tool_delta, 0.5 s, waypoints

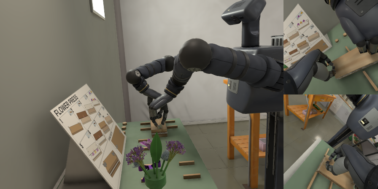R 49 347 1135, 0 100 0, 100 0 6, 6, tips 15 31 124, 16 62 125, 6 43 74, -10 40 66, -21 39 59. L 49 347 979, 0 100 0, 100 0 7, 7, tips 15 -31 124, 15 -62 125, 6 -44 74, -10 -40 66, -21 -39 60. Base. Camera 423, -2 21 98, 100 8 0

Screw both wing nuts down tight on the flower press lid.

R500499511500500556500t500500500i499501500m500500500r500500500l500500500 L500500511500500556499t500500500i500500500m500500500r500500500l500500500 B500500500
